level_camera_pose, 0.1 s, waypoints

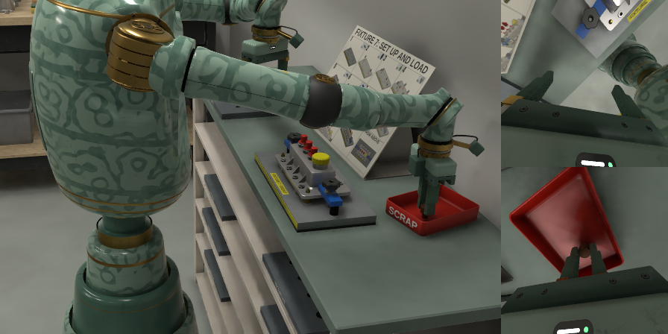R 384 658 1249, 1 100 0, 23 0 -97, 21. L 45 517 1574, -2 100 0, -73 -1 -68, 110. Base. Camera 691, 1 42 91, 100 -3 0
R596664562501600500523500403021 L511629643498600500427499432110 B500500500

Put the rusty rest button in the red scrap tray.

R596664562500600500522500402044 L511629643499600500427500432110
